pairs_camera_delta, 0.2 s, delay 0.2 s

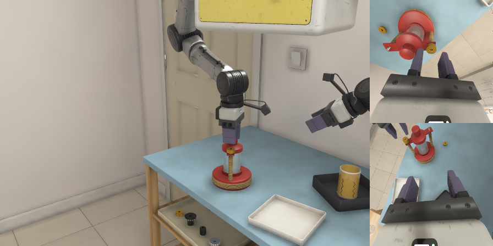R 390 -4 1063, -69 42 59, 51 -30 80, 66. L 145 44 1108, 3 94 33, -42 31 -85, 35. Base. Camera 598, -3 -94 -33

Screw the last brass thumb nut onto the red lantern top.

R: position x=+0 y=+0 z=+0 | L: position x=-1 y=-2 z=-1 rotation rx=-1.5 ry=-49.0 rz=-17.0 | base forward=+0 left=+0 turn_left=+0.0
